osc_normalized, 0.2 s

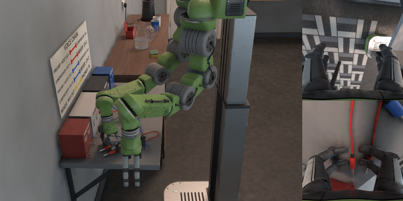R 471 99 0, -7 10 -99, -59 80 13, 24, tips 18 -20 130, 18 20 131, -18 20 131, -18 -20 131. L 331 503 210, 0 0 -100, 0 -100 0, 126, tips 18 74 147, 18 -74 147, -18 -74 147, -18 74 147. Base. Camera 237 1368 962, 2 -87 -48, -100 -1 -3

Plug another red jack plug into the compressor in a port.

[0.000, 0.000, 0.000, 0.000, 0.000, 0.000, 0.72, 0.000, 0.026, -0.002, 0.000, -0.031, 0.000, 0.000, -0.035, 0.001, 0.000, 0.036, 0.000, 0.000, 0.000, 0.000, 0.000, 0.000, 0.000, -1.00, 0.000, 0.000, 0.000, 0.000, 0.000, 0.000, 0.000, 0.000, 0.000, 0.000, 0.000, 0.000, 0.000, 0.000, 0.000]
